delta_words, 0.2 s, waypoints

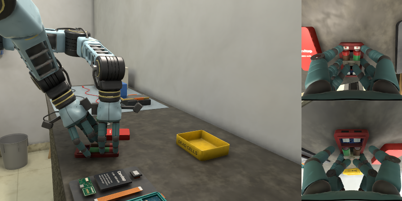R -149 281 605, 52 85 7, -13 0 99, 76, tips 19 -46 131, 19 46 131, -19 10 131, -19 -10 131. L -107 288 610, 0 100 0, 12 0 -99, 38, tips 19 28 131, 19 -27 131, -19 -29 131, -19 28 131. Base. Camera 1178, 1 24 97, 100 -5 0

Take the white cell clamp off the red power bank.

R right 0 ccw 1 close 1t500499500i500500500m500500500r500500499 L down 2 tipaway 0 close 5t500495500i500504500m500502500r500499499
